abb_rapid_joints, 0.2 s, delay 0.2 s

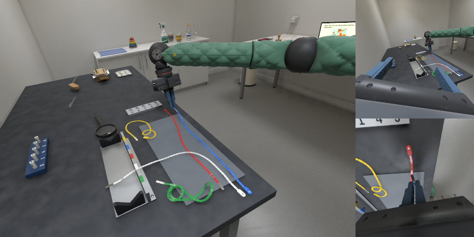R joints 78 34 -73 60 -92 103 45, 956 -327 61, -25 11 -96, -34 -94 -2, 6. L joints 9 35 11 139 -107 56 -32, 627 266 269, 71 -70 -7, -67 -64 -37, 110. Torso joints 573. Base. Camera 516 231 426, 51 -68 -52, -83 -56 -8
T_ROB_R: MoveAbsJ [77.6,34.4,-73.4,60.2,-92.0,103.1,45.0], vmax, fine, tool0;
T_ROB_R: g_MoveTo 5.5;
T_ROB_L: MoveAbsJ [8.8,34.8,10.7,138.7,-107.4,56.0,-31.8], vmax, fine, tool0;
T_ROB_L: g_MoveTo 110.0;
Set_torso [572.7];
Set_base [0.0,0.0,0.0];

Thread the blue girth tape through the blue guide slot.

T_ROB_R: MoveAbsJ [78.0,32.9,-75.8,66.5,-94.4,103.6,28.5], vmax, fine, tool0;
T_ROB_R: g_MoveTo 0.1;
Set_base [0.0,-0.1,0.0];
